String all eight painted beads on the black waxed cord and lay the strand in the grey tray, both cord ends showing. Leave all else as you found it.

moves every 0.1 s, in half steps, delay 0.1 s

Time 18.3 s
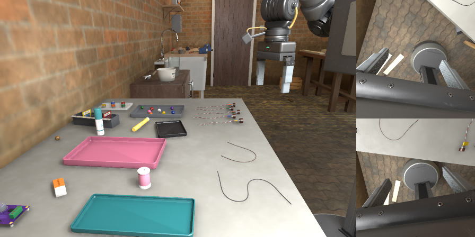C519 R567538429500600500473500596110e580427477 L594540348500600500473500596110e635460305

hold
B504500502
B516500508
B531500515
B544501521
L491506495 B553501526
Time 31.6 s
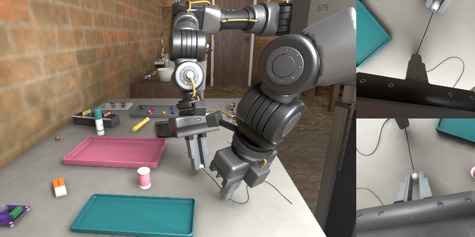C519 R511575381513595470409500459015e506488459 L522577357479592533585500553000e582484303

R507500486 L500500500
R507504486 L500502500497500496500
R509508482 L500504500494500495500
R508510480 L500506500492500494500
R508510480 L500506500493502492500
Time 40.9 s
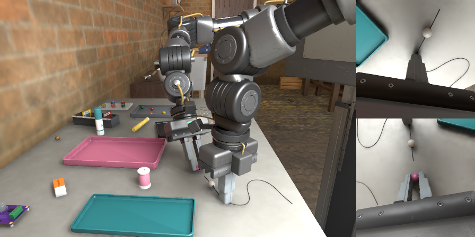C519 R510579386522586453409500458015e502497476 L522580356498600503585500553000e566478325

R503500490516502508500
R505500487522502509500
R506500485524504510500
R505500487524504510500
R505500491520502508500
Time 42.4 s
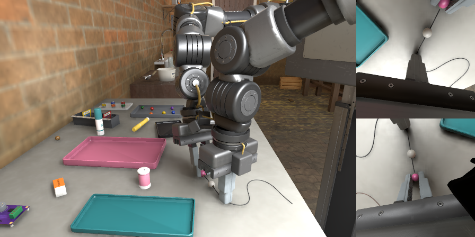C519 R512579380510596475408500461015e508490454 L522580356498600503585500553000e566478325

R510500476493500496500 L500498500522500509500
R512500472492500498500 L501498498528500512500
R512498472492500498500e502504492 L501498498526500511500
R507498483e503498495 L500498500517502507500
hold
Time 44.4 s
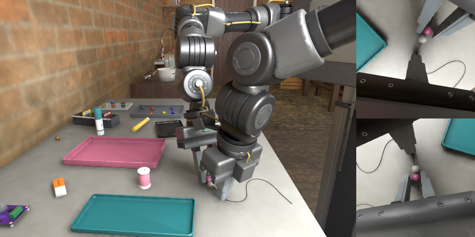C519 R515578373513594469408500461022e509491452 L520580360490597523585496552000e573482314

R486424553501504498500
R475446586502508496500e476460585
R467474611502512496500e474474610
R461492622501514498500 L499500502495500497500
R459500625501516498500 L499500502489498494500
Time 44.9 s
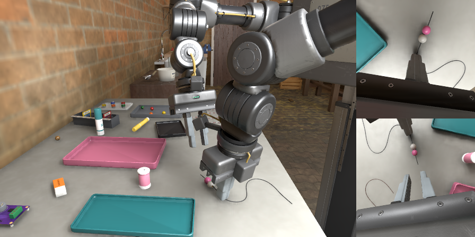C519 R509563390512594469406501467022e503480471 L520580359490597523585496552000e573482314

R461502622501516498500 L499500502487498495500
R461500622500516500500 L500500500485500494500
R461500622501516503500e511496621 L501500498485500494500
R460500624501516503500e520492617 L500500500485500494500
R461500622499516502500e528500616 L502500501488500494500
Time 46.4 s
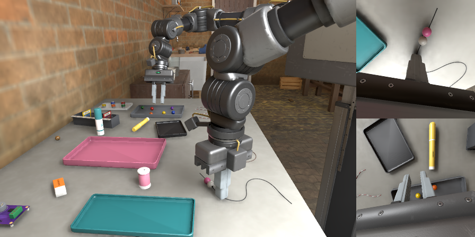C519 R477563485493593463401497511022e526483554 L520580360499600504585499553000e565479327

R463508618498516499500
R470524597499514497500
R478540572499512497500
R486544540501508498500
R493536517
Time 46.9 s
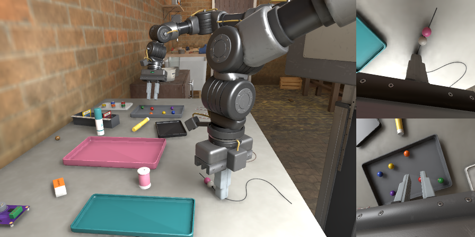C519 R468566514490592462403500524022e532486560 L520580360499600503585499553000e565479327

R498520504
hold
hold
hold
R500500500
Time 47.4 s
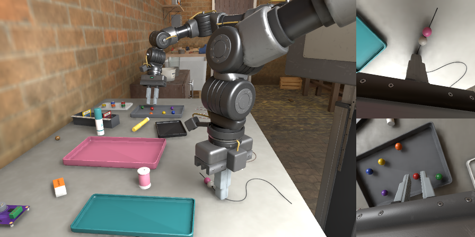C519 R467573518490592463404500527022e531488559 L520580360499600504585499553000e565479327

hold
R500508500
R502520501503498499500
R502528501
R502526501
R501516498
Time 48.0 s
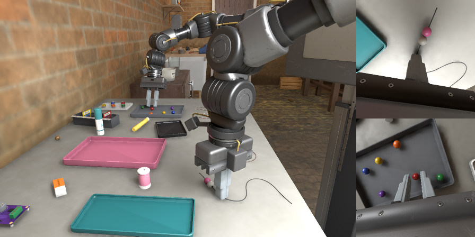C519 R467576518490593464403500526022e530489558 L520580360499600504585499553000e565479327

R503508499
R500502500500500500488
R500500500
hold
hold
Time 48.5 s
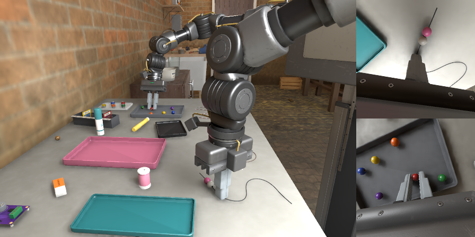C519 R467579518490593464403500526015e529490558 L520580360499600504585499553000e565479327

R502488496
R502466492
R508442477502498501500
R515426454502496501500e506470505
R524432424502492501500e496474498
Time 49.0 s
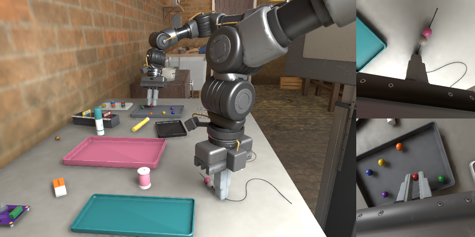C519 R467572516490593464403500526015e531488559 L520580360499600504585499553000e565479327

R532460395499486502500e486484488
R538488380497484501500e474490475
R540498376498484499500e464492461
R541498375498482499500
R540498376496482498500
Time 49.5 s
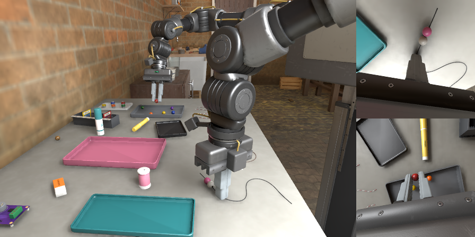C519 R476563489493593463401498515015e526483554 L520580360499600504585499553000e565479327

R541500375495482497500
R542500375494482495500
R540498376493482496500e454496429
R540500376493482496500e455498418
R541498375493482496500e457500414
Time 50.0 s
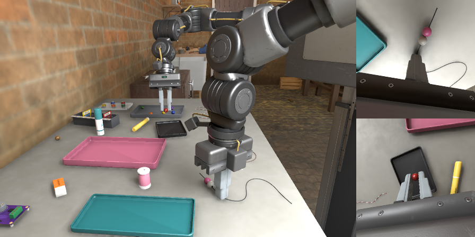C519 R486563459501592460400501500015e513483537 L520580360499600504585499553000e565479327

R541498377493482496500e462506408
R541498377493482496500e466506406
R541498377493484496500e471506399
R541498375492484498500
R541498375493484501500
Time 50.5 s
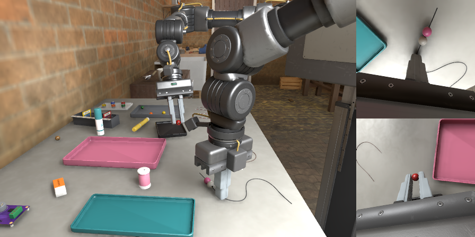C519 R499563422512589455402504481015e503484511 L520580360499600504585499553000e565479327

R539512383493484501500
R537534391493484501500e494528400
R525554418494488503500
R513566453495488504500
R507562479495492504500
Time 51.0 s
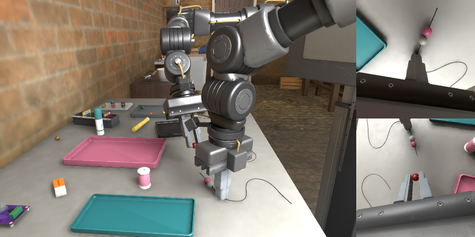C519 R508569393519586453406502467015e501490485 L520580359499600504585499553000e565479327

R501544494498496504500
R501524498
hold
R500502500
hold
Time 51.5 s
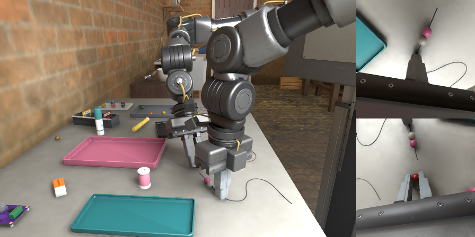C519 R510579389519586452407500463015e502497481 L520580360499600504585499553000e565479327

hold
hold
hold
R499500497502500501500
R499500493505498503500
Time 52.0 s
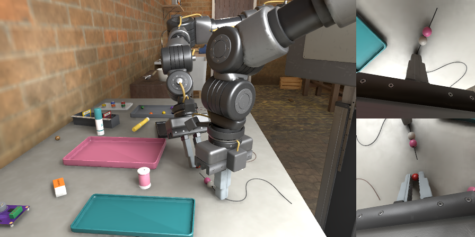C519 R510579389519586452407500463015e502497481 L520580360499600504585499553000e565479327

R499500488512498504500
R498500486515496506500
R498500483517496507500
R497500485517496507500
R498500487512498506500
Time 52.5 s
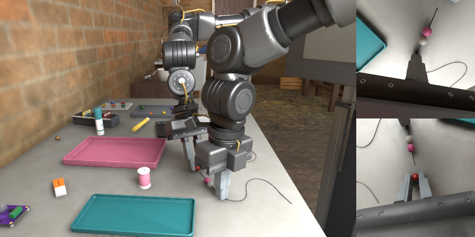C519 R509579386516591463408500460015e503494471 L520580360499600504585499553000e565479327

R497500492509498505500
R499498497
R501498498502500501500
hold
hold
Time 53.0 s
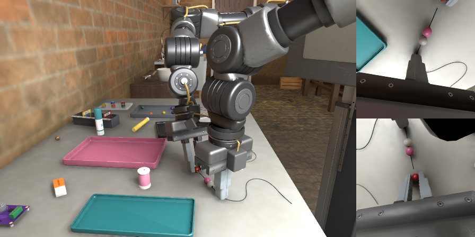C519 R509579384514594469409500459015e505491464 L520580360499600504585499553000e565479327

R503500495
R506500489
R507500486
R506500485
R507500481 L500500500511500506500
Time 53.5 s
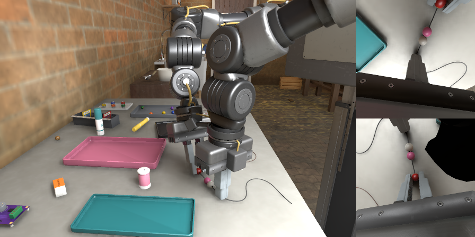C519 R509579382514594469409500459015e505492462 L520580360499600504585499553000e565479327

R509500478 L500500500522500509500
R511500474 L501498498526500511500
R512500472e509494473 L500498500526502511500
R508500484 L500498500517500507500
hold
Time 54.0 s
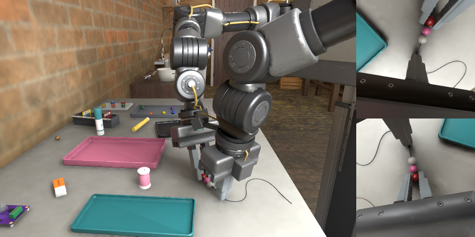C519 R512579376514594469409500459015e507492456 L520580360491598520585497553000e571482315

hold
hold
hold
hold
hold
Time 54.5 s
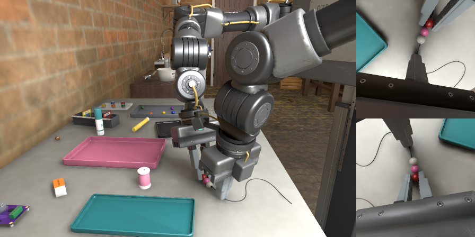C519 R512579376514594469409500459015e507491455 L520580360490597523585496553000e572482314

hold
hold
hold
hold
hold
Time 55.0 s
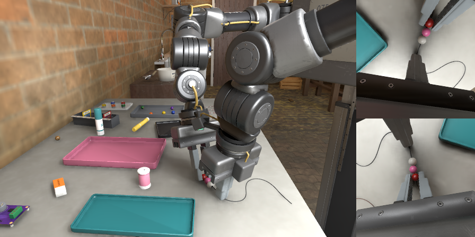C519 R512579376514594469409500459015e508491455 L520580360490597523585496553000e573482314

L498500508
L494500515
L493500517
R500500500500500500510 L495500513
R500500500500500500507 L498500508
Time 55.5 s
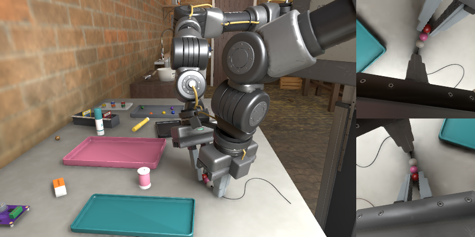C519 R512579376514594469409500459015e508491455 L519580362490597523585496553000e571483315

hold
hold
R500496500
R499474502
R498450508
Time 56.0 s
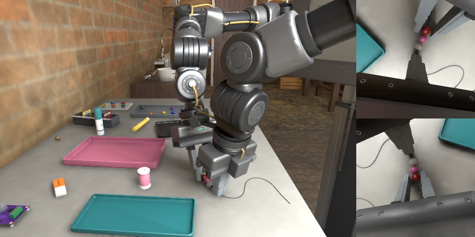C519 R512579376514594469409500459022e508491455 L519580363490597523585496553000e571483316

R497430532500498500500
R491424561499496502500
R485446594499494502500
R483478620500490500500e481474610
R481494632500490500500 L499500502495500497500
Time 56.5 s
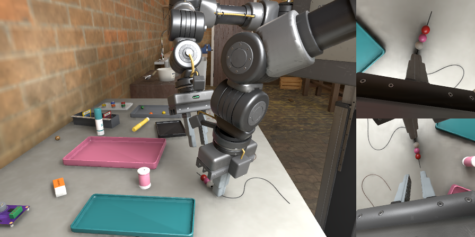C519 R510563391514594468410498457022e503481469 L519580363490597523585496553000e571483316

R481498632500490500500 L498500499488500496500
R483502633501488498500 L500500500487500495500
R482502635501488498500 L500500500485500494500e480484535
R481500632501488498500 L500500500485500494500
R481500632502488496500e524492610 L500500500488500494500
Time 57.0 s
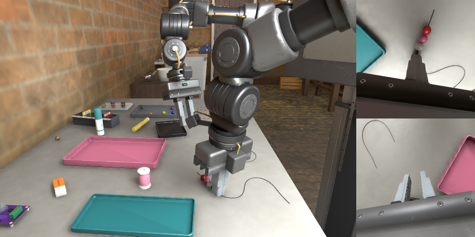C519 R504563426517594470415498448022e502479502 L519580363494599513585498553000e567481322

R483500633502490496500e531492604 L501502498488500494500
R483500629501490498500e536496600 L501500498487500495500
R482500630499488497500e540496595 L500500500
R481500632500488496500 L500500500496500498500
R482500630502490496500
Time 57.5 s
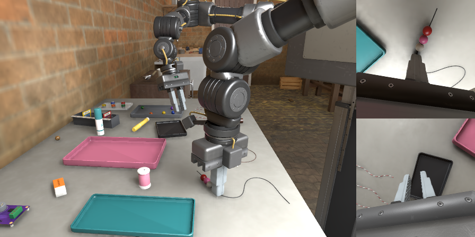C519 R499563462522593471421500439022e511477531 L519580363498600503585500553000e563479329

R483500629501490498500
R482500630500490500500
R481500632500490500500e539494550
R480502629501490498500e529498535
R480504625500490500500e523502525
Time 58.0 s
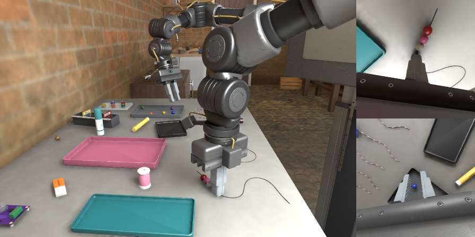C519 R494563497526593473427500432022e522478549 L519580363499600503585499553000e563479330

R485522603500490500500 L500500500
R487540577501490503500
R492546545
R496540521
R499522506
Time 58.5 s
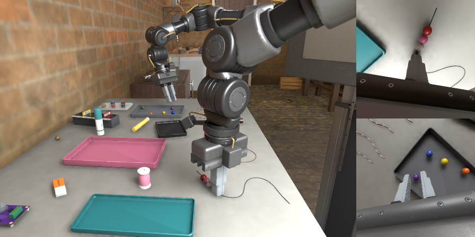C519 R490570517528592474432499427022e525480553 L519580363499600503585499553000e563479330

hold
hold
hold
R498500499
R497508501498500499497
R499520502498502499500
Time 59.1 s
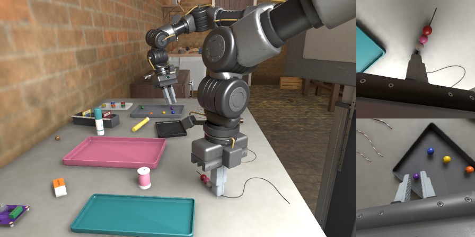C519 R490573518527593474432500427022e525482553 L519580363499600503585499553000e563479330

R499526502
R499524502
R500518500
R500508500500500500500
R500502500500500500491e501510498
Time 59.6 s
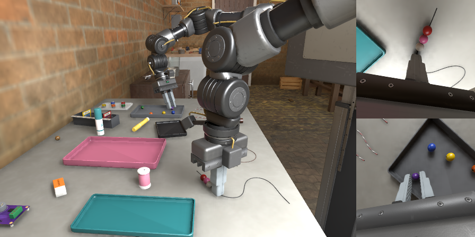C519 R490578519528592473431500427019e524484552 L519580363499600503585499553000e563479330

hold
hold
hold
R502488496
R503464490
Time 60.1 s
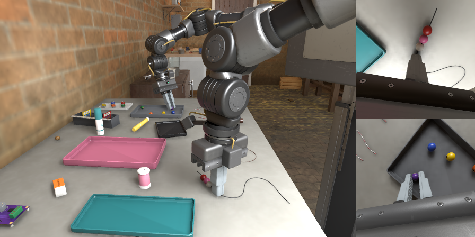C519 R490579519528592473431500427015e524485552 L519580363499600503585499553000e563479330

R503440472500502500500
R507424447501504498500
R512434416502506496500
R515464388500508496500
R516488369497510496500e471494465
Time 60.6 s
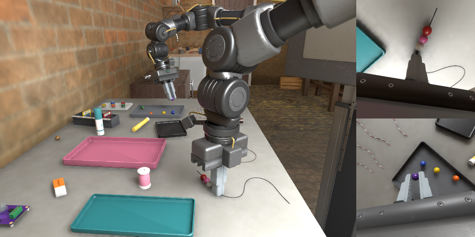C519 R491564508527593473429500429015e525480552 L519580363499600503585499553000e563479330

R517500364496510498500e467496460
R517500364496512500500e465502455
R518498361494512499500e462506447
R517500363492512498500e462506439
R517500364492514498500e463510438
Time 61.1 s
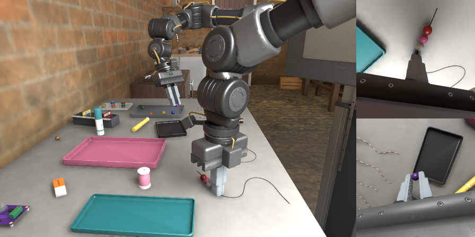C519 R496563476526592470423500436015e515480540 L519580363499600503585499553000e563479330

R516500362492514498500
R518500361492512498500
R517500363494512499500
R517500363494514499500
R516500362492514498500e473510405
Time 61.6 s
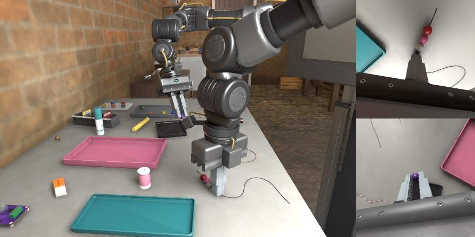C519 R501562436523589461416498446015e506483519 L519580363499600503585499553000e563479330

R516500362492512498500
R516512369495510497500
R517534376495510497500
R512554403496512498500
R505566444497512496500
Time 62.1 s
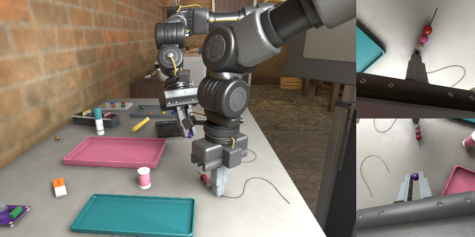C519 R506566401521586455411498455015e501489491 L519580363499600503585499553000e563479330

R502564474499508497500
R501546489
R500526496
R499512497
hold
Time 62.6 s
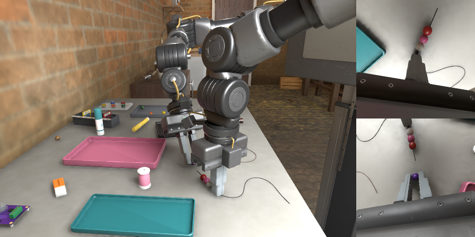C519 R507579392520586453408500460015e502499483 L519580363499600503585499553000e563479330

hold
hold
R501500498504500502500
R501500494507502504500
R501500489513502505500e502478462
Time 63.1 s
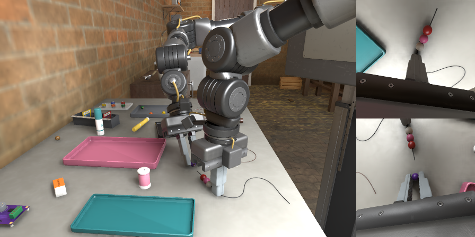C519 R507579392520586453408500460015e502499482 L519580363499600503585499553000e563479330

R502502488517500507500
R501500485519500507500
R502500488519502507500
R501500489517502507500
R501500494511500506500
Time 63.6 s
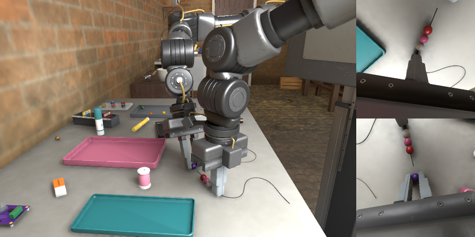C519 R507579389515592465408500461015e503494470 L519580363499600503585499553000e563479330

R500500496505500503500
hold
hold
hold
R505500496
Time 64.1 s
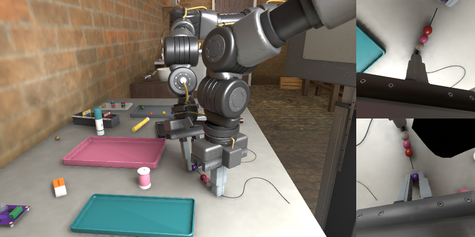C519 R507579387512595471408500462015e504492465 L519580363499600503585499553000e563479330

R506500488
R507500486502500501500
R507500486 L500500500502500501500
R507500483496500498500 L500500500511500506500
R508498480493500496500 L500498500522500509500
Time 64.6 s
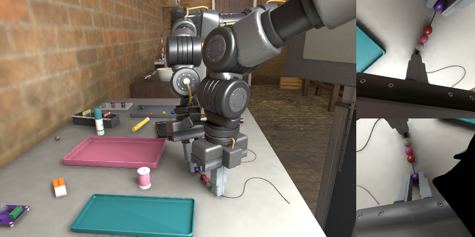C519 R508579385511595472408500462015e505492462 L519580363499600503585499553000e563479330

R510498476492500498500 L501498498528500512500
R512500477492500498500 L501498498526500511500
R507500486 L500498500517500507500
hold
hold
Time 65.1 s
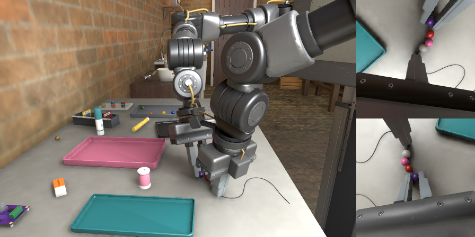C519 R511579379514593466408500462015e505495461 L519580362490597523585496553000e571483316

hold
hold
hold
hold
hold
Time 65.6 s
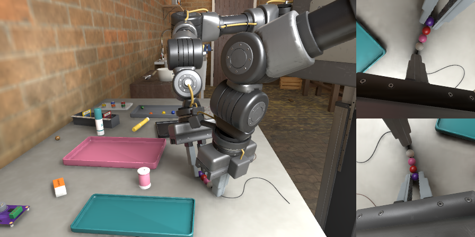C519 R511579380514593466408500462015e505495461 L519580363490597523585496553000e571483316

L500498500
hold
hold
hold
hold
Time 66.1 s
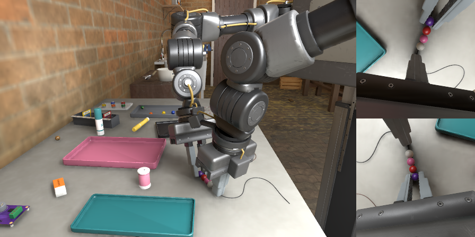C519 R510579380514593466408500462015e505495461 L519580363490597523585496553000e571483316

hold
hold
hold
L499500506
R500500500500500500510 L497502510
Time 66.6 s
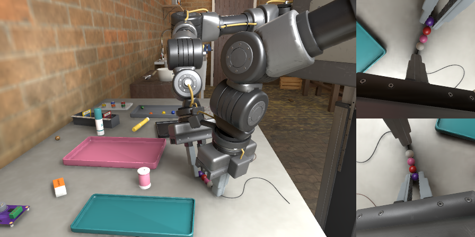C519 R510579380514593466408500462015e505495461 L519580363490597523585496553000e571483316

R500500500500500500507 L498502508
L498500504
hold
hold
hold
R495500513502496501500
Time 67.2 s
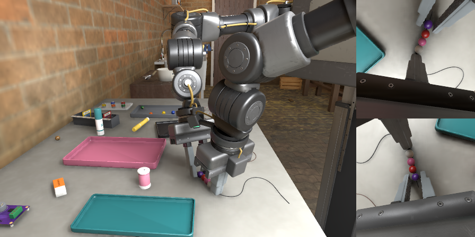C519 R510579380514593466408500462022e505495461 L518580364490597523585496553000e570483317

R490500524504494502500
R490498524506494501500
R493500519
R494502512504498502500
R495506509502498501500
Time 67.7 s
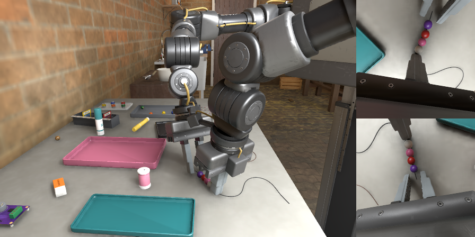C519 R509579384514594470409500458022e505493463 L518580364490597523585496553000e570483317

hold
hold
hold
R500500500500500500478
hold
hold
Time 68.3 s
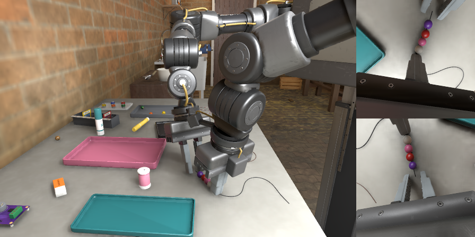C519 R508580385514594470409500458022e505493463 L518580364490597523585496553000e570483317

hold
hold
hold
L500500500500500500527
hold
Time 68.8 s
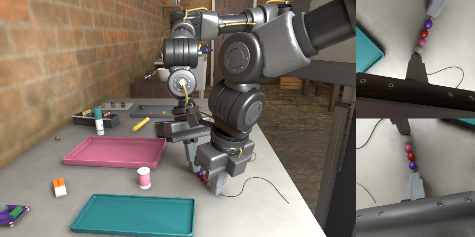C519 R508580385514594470409500458000e505493463 L518580364490597523585496553000e570483317

hold
hold
hold
hold
L498498504501506503500
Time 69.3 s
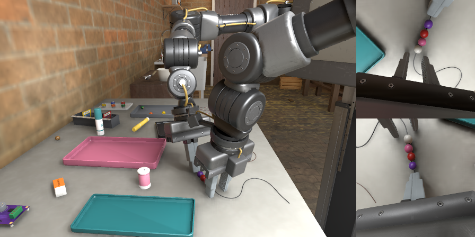C519 R508580385514594470409500458000e505493463 L518580364490597523585496553027e570483317

L494496511504512509500e504494493
L484496530509512514500
L474498559514508512500
L470500566514502507500
L474500554511500506500
